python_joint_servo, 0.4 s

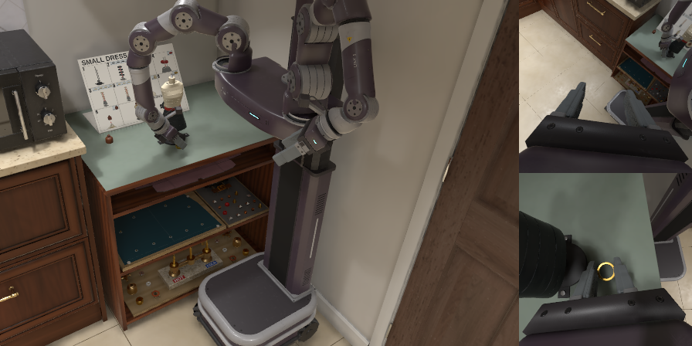R joints 38 71 39 75 -49 34 6, 158 -383 835, -61 -5 -79, -10 100 1, 31. L joints 70 1 30 116 -141 -68 -152, 253 331 1234, 42 -58 -70, -82 -58 -1, 69. Torso joints 899. Base. Camera 941 1085 1884, -52 -63 -58, -80 59 7
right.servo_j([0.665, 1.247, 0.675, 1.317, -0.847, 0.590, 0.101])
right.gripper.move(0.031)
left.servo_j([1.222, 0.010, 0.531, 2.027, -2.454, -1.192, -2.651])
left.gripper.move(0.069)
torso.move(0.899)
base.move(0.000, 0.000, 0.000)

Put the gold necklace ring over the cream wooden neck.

right.servo_j([0.648, 0.952, 0.694, 1.568, -0.814, 0.632, 0.035])
right.gripper.move(0.000)
